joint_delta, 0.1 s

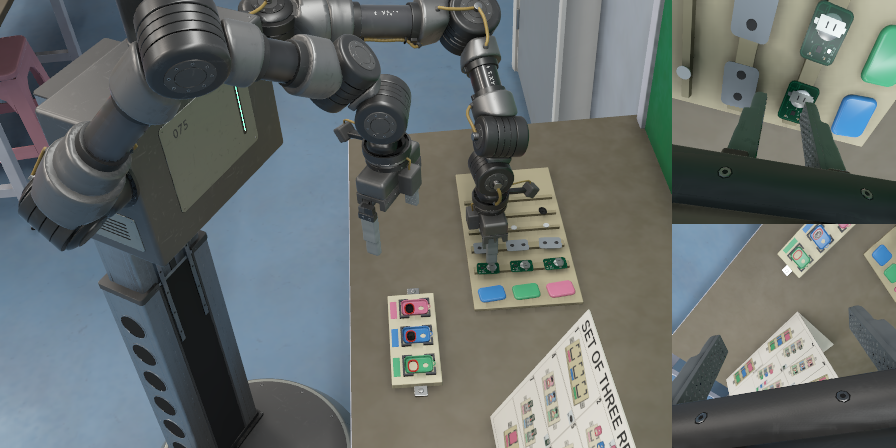R joints 143 -8 -131 102 -32 42 -157, 457 9 421, 0 0 -100, 0 100 0, 110. L joints 77 46 -112 98 -60 -12 -4, 462 351 51, 0 0 -100, 58 -81 0, 31. Torso joints 844. Camera 986 -834 1349, -44 59 -68, 85 52 -11

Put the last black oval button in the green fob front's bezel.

R500500500500500501500500 L514541478446527538422500
